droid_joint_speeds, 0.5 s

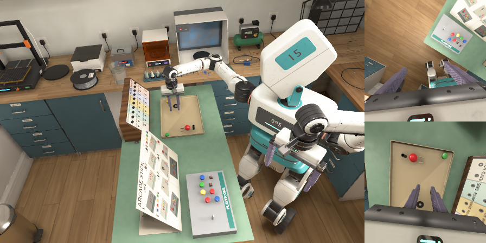R joints 92 114 -81 106 -87 100 -59, 231 -594 923, 0 1 -100, 78 -63 0, 35. L joints 157 23 -127 76 -33 104 -141, 404 176 1224, 0 0 -100, 0 -100 0, 128. Torso joints 305. Base. Camera 924 288 1951, -45 -53 -72, -71 70 -7

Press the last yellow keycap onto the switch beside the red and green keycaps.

[-0.02, 0.02, -0.01, -0.76, -0.12, -0.03, -0.79, 0.72, 0.00, 0.00, 0.00, 0.01, 0.00, 0.00, 0.00, 0.00, 0.001, 0.000, 0.000, 0.000]
